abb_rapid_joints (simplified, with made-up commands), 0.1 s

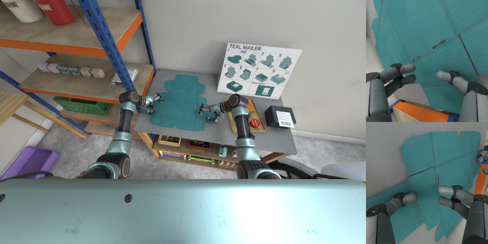R joints 15 3 85 38 -86 -69, 543 -128 27, 21 56 -80, 26 76 60, 36, tips 0 -25 128, 12 28 131, -12 28 131. L joints 20 3 78 29 -71 -48, 623 161 28, 44 -42 -80, -57 56 -61, 36, tips 0 25 128, 12 -28 131, -12 -28 131. Torso joints 703. Base. Head 0 60. Camera 114 0 688, 50 0 -86, 0 -100 0
T_ROB_R: MoveAbsJ [14.9,3.3,84.6,37.8,-86.2,-69.3], v10, fine, tool0;
T_ROB_R: g_MoveTo 35.8;
T_ROB_R: Set_thumb [0.0,-24.9,127.7];
T_ROB_R: Set_index [11.5,28.0,130.8];
T_ROB_R: Set_middle [-11.5,28.0,130.8];
T_ROB_L: MoveAbsJ [19.6,2.9,78.0,29.2,-71.1,-47.5], v10, fine, tool0;
T_ROB_L: g_MoveTo 36.2;
T_ROB_L: Set_thumb [0.0,25.3,128.0];
T_ROB_L: Set_index [11.5,-28.0,130.6];
T_ROB_L: Set_middle [-11.5,-28.0,130.6];
Set_torso [703.1];
Set_base [0.0,0.0,0.0];
Set_head [0.1,60.0];

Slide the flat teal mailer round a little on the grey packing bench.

T_ROB_R: MoveAbsJ [14.4,4.0,83.8,39.6,-85.4,-70.5], v80, fine, tool0;
T_ROB_R: g_MoveTo 42.8;
T_ROB_R: Set_thumb [0.0,-31.9,130.5];
T_ROB_R: Set_index [11.5,27.8,131.3];
T_ROB_R: Set_middle [-11.5,27.8,131.3];
T_ROB_L: MoveAbsJ [18.1,2.8,78.4,30.0,-69.8,-47.4], v80, fine, tool0;
T_ROB_L: g_MoveTo 42.8;
T_ROB_L: Set_thumb [0.0,32.3,131.0];
T_ROB_L: Set_index [11.5,-27.6,130.3];
T_ROB_L: Set_middle [-11.5,-27.6,130.3];
Set_torso [701.6];
Set_base [0.2,0.2,0.0];
